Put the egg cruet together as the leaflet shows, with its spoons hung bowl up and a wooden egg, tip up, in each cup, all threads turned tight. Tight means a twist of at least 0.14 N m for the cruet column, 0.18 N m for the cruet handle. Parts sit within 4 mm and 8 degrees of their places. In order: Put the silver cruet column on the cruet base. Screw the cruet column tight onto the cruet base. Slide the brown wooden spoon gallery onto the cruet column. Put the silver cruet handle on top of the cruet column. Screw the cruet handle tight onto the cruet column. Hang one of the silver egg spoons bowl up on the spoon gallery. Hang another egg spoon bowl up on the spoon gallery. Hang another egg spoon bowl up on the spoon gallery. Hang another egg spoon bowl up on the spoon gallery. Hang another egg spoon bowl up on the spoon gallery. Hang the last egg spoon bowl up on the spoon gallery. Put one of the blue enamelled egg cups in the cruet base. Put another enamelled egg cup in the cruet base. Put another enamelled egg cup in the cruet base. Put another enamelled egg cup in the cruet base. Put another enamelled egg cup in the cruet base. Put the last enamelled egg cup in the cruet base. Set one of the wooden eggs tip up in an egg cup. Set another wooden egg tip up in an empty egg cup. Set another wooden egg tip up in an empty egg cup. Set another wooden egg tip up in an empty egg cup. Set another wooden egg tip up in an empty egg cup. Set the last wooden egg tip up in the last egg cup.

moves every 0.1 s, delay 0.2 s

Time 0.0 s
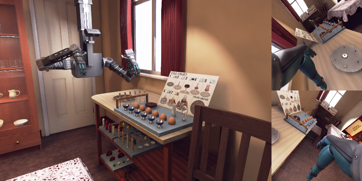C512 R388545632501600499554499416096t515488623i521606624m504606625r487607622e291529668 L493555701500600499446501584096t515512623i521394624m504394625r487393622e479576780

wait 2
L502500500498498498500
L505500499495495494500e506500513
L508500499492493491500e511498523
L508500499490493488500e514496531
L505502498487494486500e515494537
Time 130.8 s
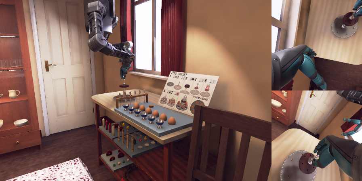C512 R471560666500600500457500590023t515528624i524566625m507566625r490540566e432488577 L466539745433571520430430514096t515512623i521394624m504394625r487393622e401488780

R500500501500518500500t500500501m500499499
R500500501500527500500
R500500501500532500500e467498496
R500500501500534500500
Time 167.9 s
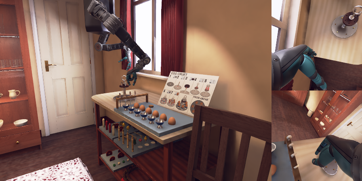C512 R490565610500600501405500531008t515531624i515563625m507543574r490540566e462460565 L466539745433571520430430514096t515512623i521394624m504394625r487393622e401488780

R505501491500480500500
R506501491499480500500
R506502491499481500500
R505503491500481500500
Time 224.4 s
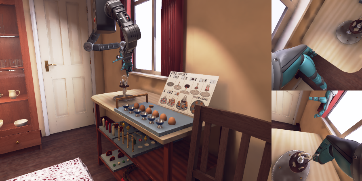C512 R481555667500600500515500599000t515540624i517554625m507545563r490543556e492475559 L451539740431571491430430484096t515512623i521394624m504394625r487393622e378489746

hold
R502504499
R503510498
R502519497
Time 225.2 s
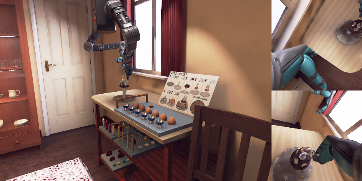C512 R481562666500600500515500599000t515540624i517554625m507545563r490543556e491477561 L451539740431571491430430484096t515512623i521394624m504394625r487393622e378489746

R498514500t502510497i501491497
R500507500t501503499i501497499
R501502500t500499500i500501500
Rt500497500i500504500
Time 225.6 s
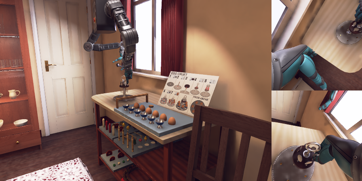C512 R481571666500600500515500599000t515540624i516554625m507545563r490543556e489480563 L451539740431571491430430484096t515512623i521394624m504394625r487393622e378489746

Rt500496500i499505500
hold
Rm500500502r500499502
Rt500499500m500499505r500499505
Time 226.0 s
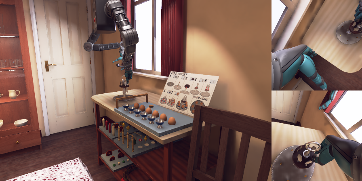C512 R481571666500600500515500599001t515536624i516558625m507545563r490543556e489481563 L451539740431571491430430484096t515512623i521394624m504394625r487393622e378489746

Rt500501500i500499500m500499504r500498506
R505499500m499499507r500498506
R511497499r500499505
R514497502m500500505
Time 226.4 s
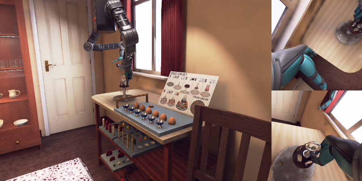C512 R481571666500600500515500599002t515535624i516559626m507544567r490541561e489481563 L451539740431571491430430484096t515512623i521394624m504394625r487393622e378489746

R513498506
R508500511m500500502r500500501
R503500513501501500500
R495500510e501505507
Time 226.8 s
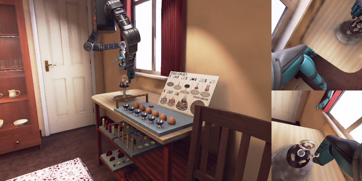C512 R486570668500600500515500599000t515535624i516558626m507543573r490540565e491480564 L451539740431571491430430484096t515512623i521394624m504394625r487393622e378489746

R491500504e499503503
R492500497e496500498
R493500491
R495499488
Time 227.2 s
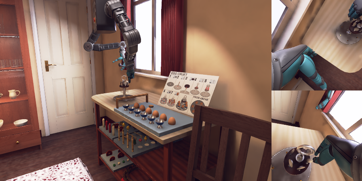C512 R485571671500600501516499599000t515535624i516558626m506543574r490540566e492482566 L451539740431571491430430484096t515512623i521394624m504394625r487393622e378488746

R497500488
R496500492
R495501496
R496500499
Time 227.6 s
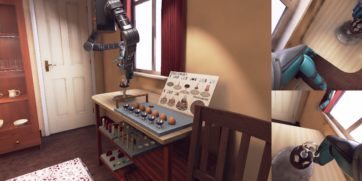C512 R483570666500600501516499599000t515536624i516558626m506543574r490540566e490480563 L451539740431571491430430485096t515512623i521394624m504394625r487393622e378488746

hold
R502500500t501499500
R505500499
R505500499
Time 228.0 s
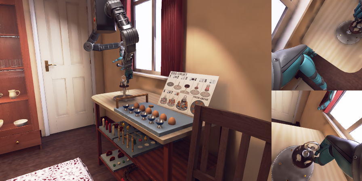C512 R481570666500600501516499599000t514536624i516558626m506543574r490540566e489480562 L451539740431571491430430484096t515512623i521394624m504394625r487393622e378488746

hold
hold
hold
R501494500t500498500i500502500
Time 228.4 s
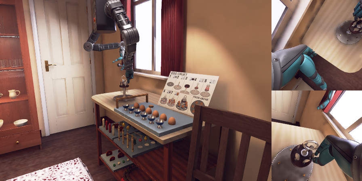C512 R483570666500600501516499599001t515535624i516558626m506543574r490540566e490479562 L451539740431571491430430484096t515512623i521394624m504394625r487393622e378488746

R501487499t500486500i499514500
R502479496500502500500t500475500i499525500
R504475490499505500500
R509481479499508500500
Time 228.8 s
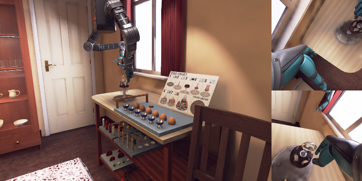C512 R483567665500600501516499599013t515527625i515566626m506543574r490540566e490478561 L451539740431571491430430484096t515512623i521394624m504394625r487393622e378488746

R514491467500511500500
R514499456500513500500
R510503450500515500500
R505505447500516500500
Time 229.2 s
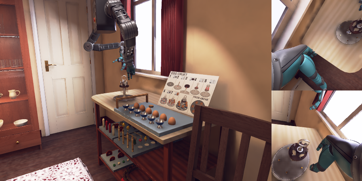C512 R486560657500600500526500596038t515510624i515583626m506543574r490540566e488470553 L451539740431571491430430484096t515512623i521394624m504394625r487393622e378488745

R500505445500516500500e485467477
R497505445500515500500
R496505446500516500500
R494505446500516500500
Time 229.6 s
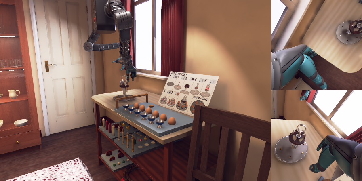C512 R488562633500600500549500587039t515510624i515584626m506543574r490540566e480457543 L451539740431571491430430485096t515512623i521394624m504394625r487393622e378488745

R495505446500516500500
R496505446500516500500
R496505447500516500500
R495505446499516500500
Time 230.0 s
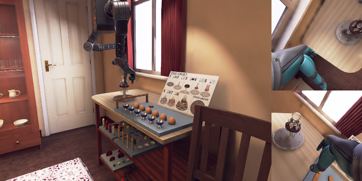C512 R486564610500600500568500574039t515510624i515584626m506543574r490540566e477445537 L451539740431571491430430485096t515512623i521394624m504394625r487393622e378488745

R495505445499516500500
R495505446500516500500
R496505447500516500500
R496506452500515500500
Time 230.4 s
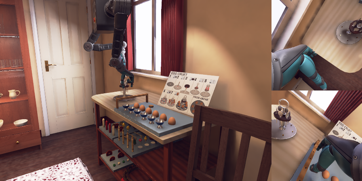C512 R483566587500600500583500556039t515510624i515584626m506543574r490540566e478438536 L451539740431571491430430485096t515512623i521394624m504394625r487393622e378489746

R497507459499512500500
R497508471499508500500
R498507483
R499505492500501500500
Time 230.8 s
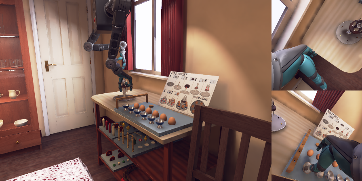C512 R481569569500600500592500540039t515510624i515584626m506543574r490540566e478436536 L451539740431571491430430485096t515512623i521394624m504394625r487393622e378489746

hold
R500500500
hold
hold
R500505500e501505500 L500505500e500505500
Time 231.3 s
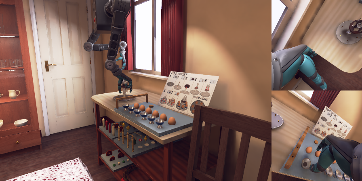C512 R481570566500600500593500538039t515510624i515584626m506543574r490540566e477437536 L451539740431571491430430484096t515512623i521394624m504394625r487393622e378489746

R500514500e501513500 L500514500e500513500
R500521501e500521500 L500521500e500520500
R499522500e500522500 L500522500e500522500
R500518500e501518500 L500518500e500521500
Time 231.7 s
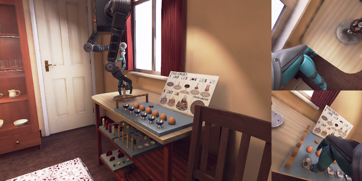C512 R481574566500600500593500538039t515510624i515584626m506543574r490540566e477440536 L451543740431571491430430484096t515512623i521394624m504394625r487393622e378491746

R501511500e501511500 L500511500e500513500
hold
hold
hold
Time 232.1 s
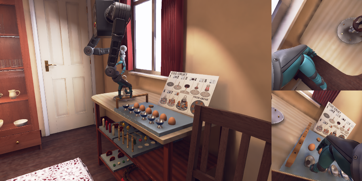C512 R481580566500600500593500538039t515510624i515584626m506543574r490540566e478448536 L451550740431571491430430485096t515512623i521394624m504394625r487393622e378499746

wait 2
Rt500499500i500502500m500500501
Rt500494501i502508501m499502514
Rt500487501i505512501m499517537
Rt500482499i506517499m499541546
Rt500485498i506512498m501552533
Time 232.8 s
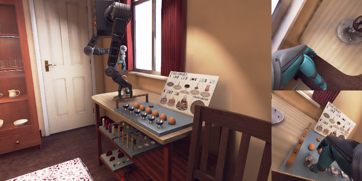C512 R481580566500600500593500538042t515507625i515587626m506543578r490540566e478448536 L451550740431571491430430484096t515512623i521394624m504394625r487393622e378499746

Ri504508498m501540513
Rm501525501
Rm501513500
hold
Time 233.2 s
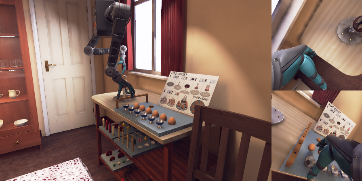C512 R481580566500600500593500538094t515489623i523602625m506594626r490540566e478448536 L451550740431571491430430484096t515512623i521394624m504394625r487393622e378499746

Rm500502500
Rt500506502i500497501m500496500
R500502499t500516502i500488501m500488500
R500505499t500515501m500489500
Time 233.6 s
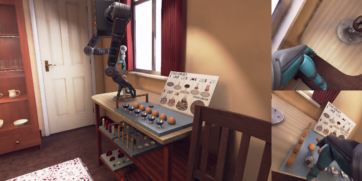C512 R481580566500600500593500538096t515488623i523604625m506606626r490540566e478448536 L451550740431571491430430484096t515512623i521394624m504394625r487393622e378499746

R500508500i501491499m500489500
R499509500t500507499i501492499m500489500
R499509500t500504500i500497500m500490500
R500509499t500505500i500495500m500495500
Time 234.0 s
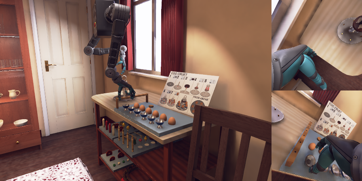C512 R481583566500600500593500538072t515504625i524590626m506592626r490540566e477449536 L451550740431571491430430484096t515512623i521394624m504394625r487393622e378499746

R500509499i500499500m500500499
R500509499t500506500i500497500m500500499r500500498
R500509500t499500500i499500500m500499500r500501500
R500509500t500504500i500497500m500496500r500500499
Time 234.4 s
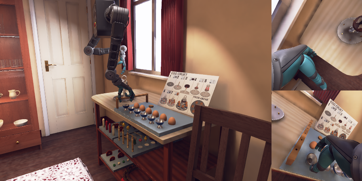C512 R481587565500600500592500538061t515510625i524585626m506586625r490540566e475453536 L451550740431571491430430484096t515512623i521394624m504394625r487393622e378499746

R500510499t500498500i500499500m500499501r500500501
R500512499499500501500t500502500i500497500m500497500
R500512499t500510500i500488500m500489500
R500511500t500504500i500498500m500498500
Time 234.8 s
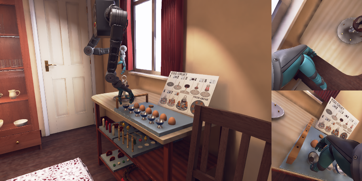C512 R481590565500600500593500538056t515512625i524583626m506583625r490540565e473456537 L451550740431571491430430484096t515512623i521394624m504394625r487393622e378499746

R500507500t500501500i500498500m500498500
Rt500501500i500498500m500499500
R500500500t501506499i500494499m500495499r500500498
Ri500495499r500500497
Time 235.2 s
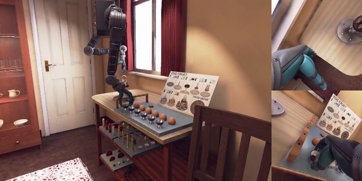C512 R480595565499600500593501538047t515516625i524578626m506578625r490540566e471460538 L451550740431571491430430484096t515512623i521394624m504394625r487393622e378499746

Rt500506499i500496499m500497499r500500497
Rr500500497
Rr500500497
hold
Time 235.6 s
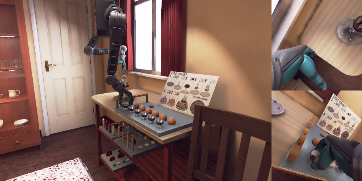C512 R480594565499600500593501538042t515518624i524575625m506575625r490540563e471460538 L451550740431571491430430484096t515512623i521394624m504394625r487393622e378499746

hold
R500495500r500501499
R500488500
R500475502500502500500
R500462506501504500500
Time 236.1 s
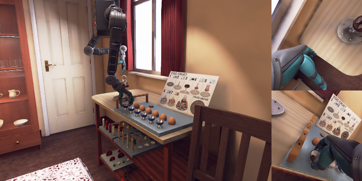C512 R480594565499600500593501538042t515518624i524575625m506575625r490541560e472459537 L451550740431571491430430484096t515512623i521394624m504394625r487393622e378499746

R499456515500506500500
R497457525500507500500
R494468539500507500500
R493481548500507499500
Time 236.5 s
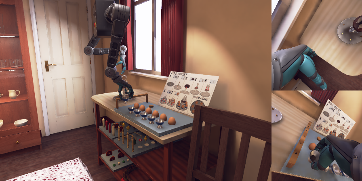C512 R480580568499600500594501533042t515518624i524575625m506575625r490541560e477448536 L451550739431571491430430485096t515512623i521394624m504394625r487393622e378499746

R492493555501507499500
R492499557501507500500
R493505557500507500500
R492509556500507500500
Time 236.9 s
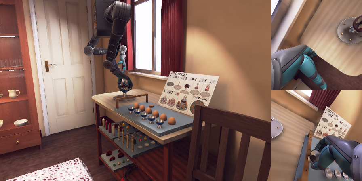C512 R478571586500600500597500523042t515518624i524575625m506575625r490541560e477448536 L451550740431571491430430484096t515512623i521394624m504394625r487393622e378499746

R491512556500507500500
R492513555500507500500
R493514555500508500500e472552526
R492514554500508500500e474550532
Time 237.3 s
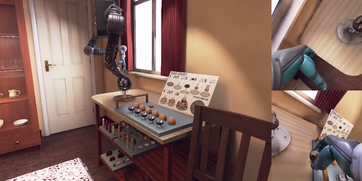C512 R475574610500600500599500513042t515518624i524575625m506575625r490541560e467466539 L451550740431571491430430484096t515512623i521394624m504394625r487393622e378499746

R492514555501507500500t502505500i499496500r500500499e474548537
R492516554501507500500e475544540
R493521545500506500500
R495525534500505500500
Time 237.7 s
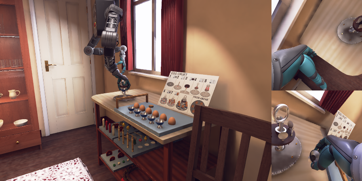C512 R473579630500600500600500503042t515518624i524575625m506575625r490541559e455487552 L451550740431571491430430484096t515512623i521394624m504394625r487393622e378499746

R497524519500504500500
R498518508
R500510502500501500500t499505499m500498500
R501504500
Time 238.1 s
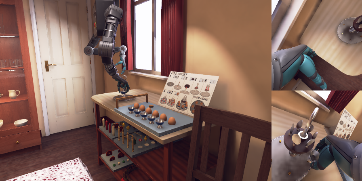C512 R470590648500600500600500494042t516518625i524575626m506575625r490541559e448500567 L451550740431571491430430484096t515512623i521394624m504394625r487393622e378499746

hold
hold
R499501499
R498504498
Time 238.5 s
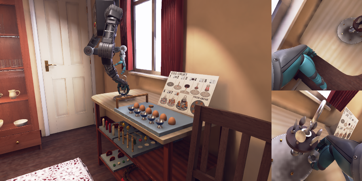C512 R471592648500600500600500493042t515518624i524575626m506575625r490541559e448501569 L451550740431571491430430484096t515512623i521394624m504394625r487393622e378499746

R497507498
R499508500
R500508500
R500506500
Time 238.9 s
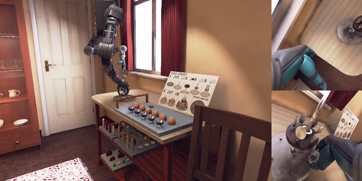C512 R470594647500600500600500493042t515518624i524575626m506575625r490541559e448501569 L451550740431571491430430484096t515512623i521394624m504394625r487393622e378499746

hold
R500501500
hold
hold
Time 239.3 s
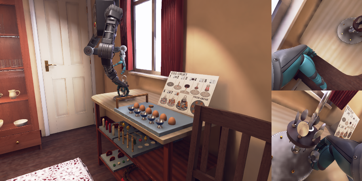C512 R470596648500600500600500493042t515518624i524575626m506575625r490541559e448502570 L451550740431571491430430484096t515512623i521394624m504394625r487393622e378499746

R500500500500501500500t500504500i500498500m500499500
R500500500500503500500t500501500i500499500
Rt500499500i500501500m500501500
Rt500497500i500503500m500503500
Rt500495500i500505500m500505500
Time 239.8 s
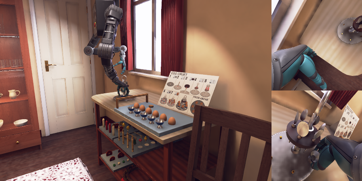C512 R470597648500600500600500491043t515517624i524575626m506575625r490541559e447502571 L451550740431571491430430484096t515512623i521394624m504394625r487393622e378499746

Rt500494500i500506500m500506500r500499503
Rt500497500r500499505
Rr500499506
R500499500t501499500i500502500m500502500
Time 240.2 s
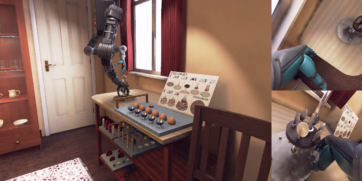C512 R470596648500600500600500490053t514512624i524580626m506580625r490541559e447502571 L451550740431571491430430484096t515512623i521394624m504394625r487393622e378499746

R500494500
R501487498r500500501
R505478493500501500500t500499500e506492487
R510473486
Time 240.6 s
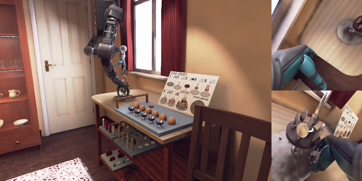C512 R470595648500600500600500490057t515511624i524583626m506583625r490540565e447502571 L451550740431571491430430484096t515512623i521394624m504394625r487393622e378499746

R518476474500502500500
R524483463500503500500
R529487456500503500500
R530489455500503500500e524469470
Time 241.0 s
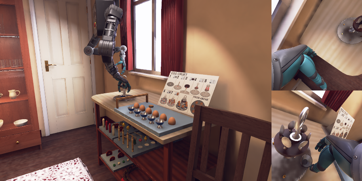C512 R474586642499600500599501489058t515510624i524584626m506583625r490540566e450496562 L451550740431571491430430484096t515512623i521394624m504394625r487393622e378499746

R530490454499503500500e526467472
R529491453499503499500e525465474
R525492451500504500500
R520494448500504500500
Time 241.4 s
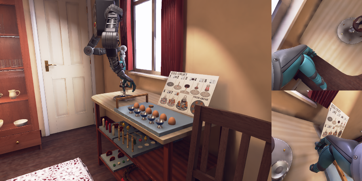C512 R484581625499600500599501485059t515510624i524584626m506583625r490540566e459483549 L451550740431571491430430485096t515512623i521394624m504394625r487393622e378499746

R513496447500503500500
R506498445500503500500
R501500444500503500500
R498501444499503500500
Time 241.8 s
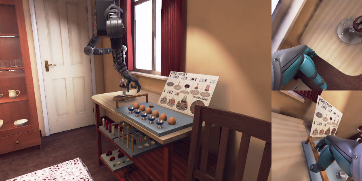C512 R493578604500600500598500480059t515510624i524584626m506583625r490540566e468467540 L451550740431571491430430485096t515512623i521394624m504394625r487393622e378499746

R497504444499503500500
R497506444500504500500
R497508444500504500500
R496509446499503500500
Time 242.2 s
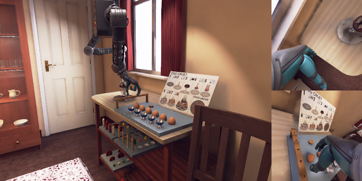C512 R493578581500600500597500476059t515510624i524584626m506583625r490540566e474454536 L451550740431571491430430485096t515512623i521394624m504394625r487393622e378499746

R496514452499502500500
R497518461500502500500
R498518476500502500500
R499514488
